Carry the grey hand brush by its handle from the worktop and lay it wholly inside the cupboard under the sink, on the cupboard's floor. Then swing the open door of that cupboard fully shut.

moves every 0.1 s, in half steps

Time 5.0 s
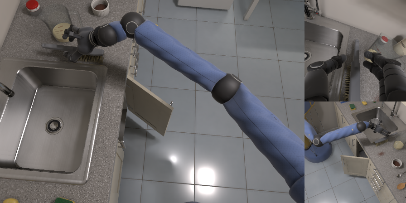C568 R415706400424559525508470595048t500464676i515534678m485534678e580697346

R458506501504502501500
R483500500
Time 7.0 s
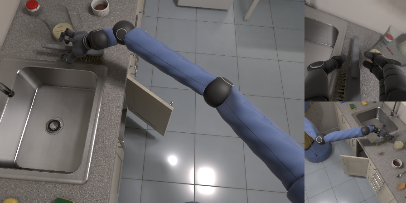C568 R407720407423559526508469595048t500464676i515534678m485534678e572698342

hold
hold
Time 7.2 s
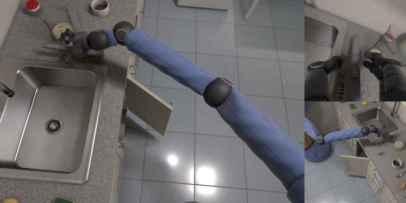C568 R407720407423559526508468595048t500464676i515534678m485534678e572698342

hold
Rt500505500i500495500m500495500
hold
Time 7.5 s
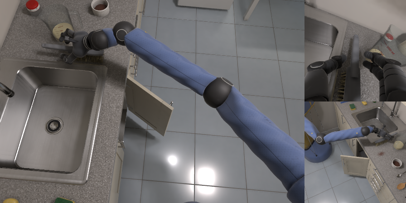C568 R407720407423559526508468595047t500464676i515534678m485534678e572698342

Rt500505500i500495500m500495500
Rt500505500i500495500m500495500
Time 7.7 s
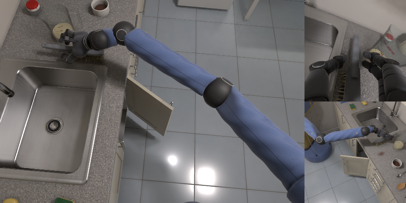C568 R407720407423559526508468595039t500468676i515530678m485530678e572698342

Rt500505500i500495500m500495500
Rt500505500i500495500m500495500
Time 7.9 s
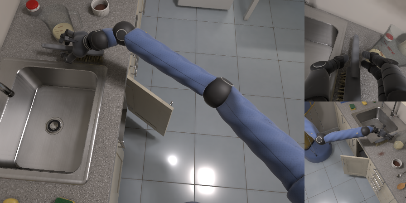C568 R407720407423559526508468594034t500471676i515527678m485527678e572698342

Rt500505500i500495500m500495500
Rt500505500i500495500m500495500
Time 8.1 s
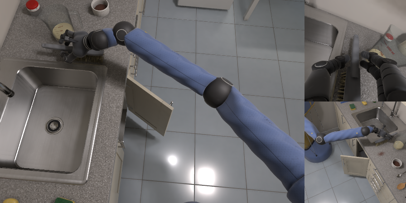C568 R407720407423559526508468594028t500474676i515524678m485524678e572698342

Rt500505500i500495500m500495500
Rt500501500i500495500m500495500
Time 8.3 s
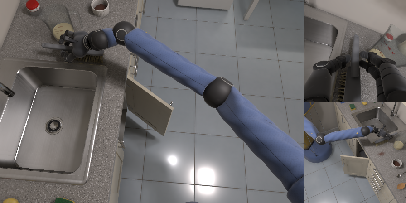C568 R407720407423559526508468595023t500476677i515522678m485521678e572698342

Rt500499500i500500499m500495500
Rm500495500
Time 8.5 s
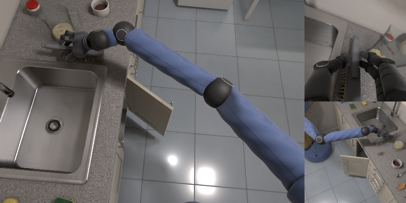C568 R407720407423559526508468595022t500475677i515522679m485519678e572698342

Rm500495500
Rm500495500
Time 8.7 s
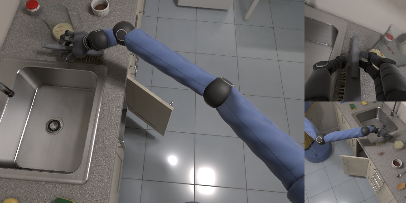C568 R407720407423559526508468595022t500475677i515522678m485516678e572698342

Rt500501500m500499500
Rt500509497i500495499m500494497
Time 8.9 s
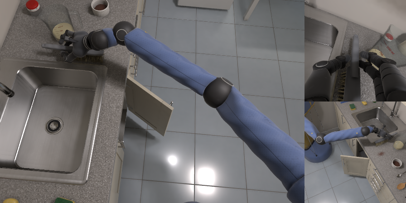C568 R407720407423559526508468594022t500475677i515522678m485515679e572698342

Rt500517494i500489497m500489495
Rt500522491i500485495m500484493
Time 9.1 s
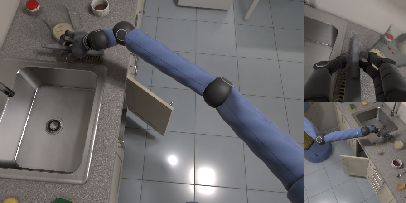C568 R407720407423559526508468595019t500477676i515521677m485515678e572698342

R501486496
R499472497i500485495m500483493
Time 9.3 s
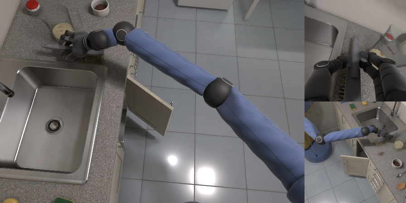C568 R407720407423559526508468595017t500478676i515520677m485515678e572698342

R499452497e492474509
R501436496e489464512
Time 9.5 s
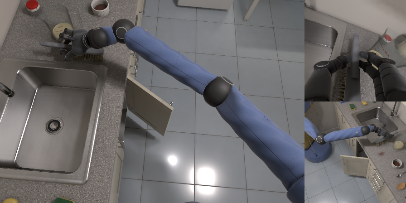C568 R407716407423558526508468594017t500478676i515520677m485514678e572697343

R501434496e488466511
R499448497
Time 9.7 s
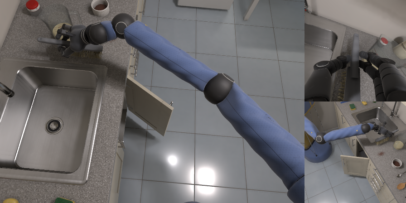C568 R407709407423558527509468594017t500478676i515520677m485514678e572693344

R499466497
hold
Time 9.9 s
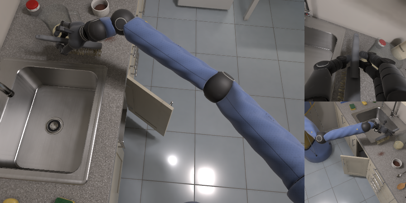C568 R407705407423558526509468594017t500478676i515520677m485514678e571692345

hold
hold
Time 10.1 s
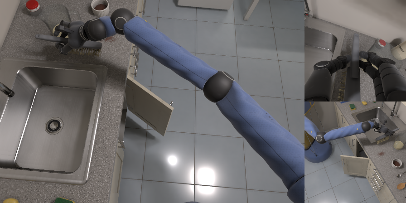C568 R407705407423558526508468594017t500478676i515520677m485514678e571692345

hold
R519494486499498497500
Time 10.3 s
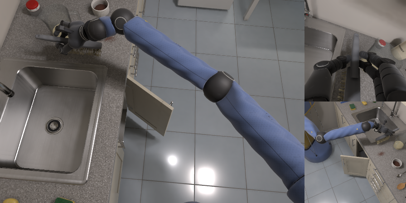C568 R407705407423558526508468594017t500478676i515520677m485514678e571692345

R541494475
R566494463498498499500
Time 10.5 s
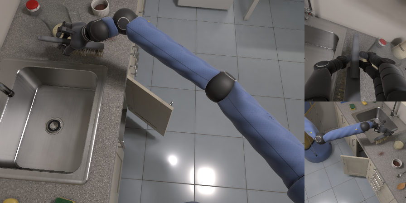C568 R411705405423559526508468595017t500478676i515520677m485514678e575694345

R584496450497498498500e574534509
R596498444e586538508
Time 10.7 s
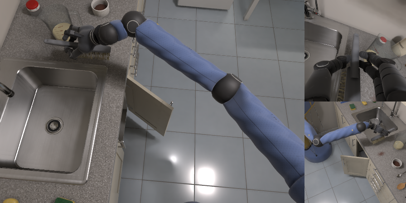C568 R420705400423559525507469595017t500478676i515520677m485514678e583698346

R597500442498500499500e587540503
R598506443497502498500e588540499
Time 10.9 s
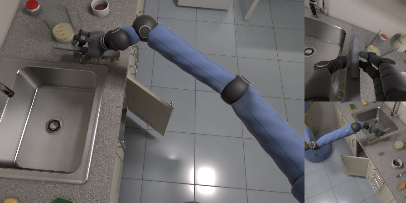C568 R430706394423559525508469595017t500478676i515520677m485514678e593703346

R598508443497504498500e589536497
R600510444498504499500e591534494
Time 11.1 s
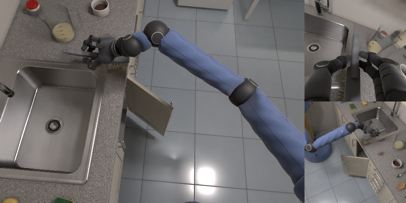C568 R440707389424559526510470595017t500478676i515520677m485514678e603707346

R600514444498506499500e595532492
R602516446498508499500e596530490
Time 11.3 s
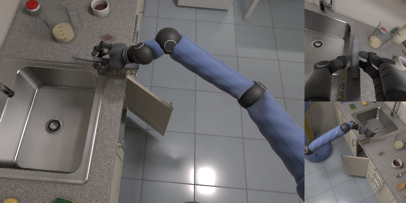C568 R451709383424559528512470595017t500478676i515520677m485514678e613711345

R599518446498508499500e597528485
R598520448498510499500e598524484
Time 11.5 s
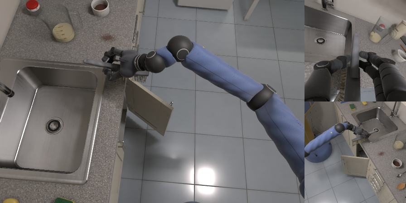C568 R462711378425559530515471594017t500478676i515520677m485514678e623714343

R600522449500512500500e601522479
R599528446500512500500e604522474
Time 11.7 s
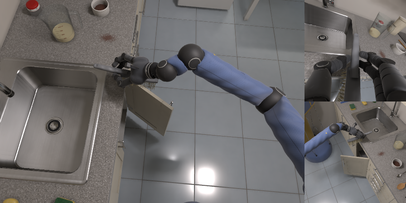C568 R473714373426558534520471594017t500478676i515520677m485514678e634717341

R597532445500514500500e601518472
R592536442500514500500
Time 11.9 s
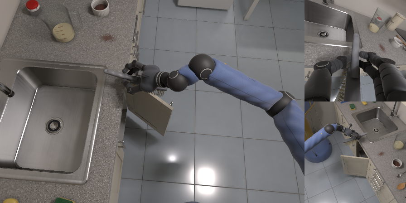C568 R483717368427557538525471592017t500478676i515520677m485514678e645719338

R588542437500514500500
R578548434499514497500
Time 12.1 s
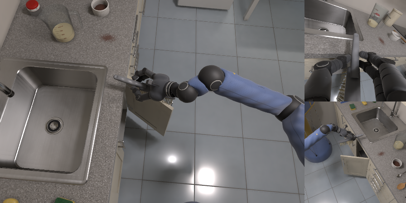C568 R493722362429557541530471591017t500478676i515520677m485514678e655721334

R569558430499516497500
R551566431499516497500
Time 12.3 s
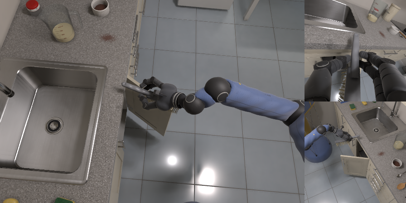C568 R500728355432557545535471589017t500478676i515520677m485514678e662724329

R535566434499514497500e549542446
R519554447499510497500e533534455
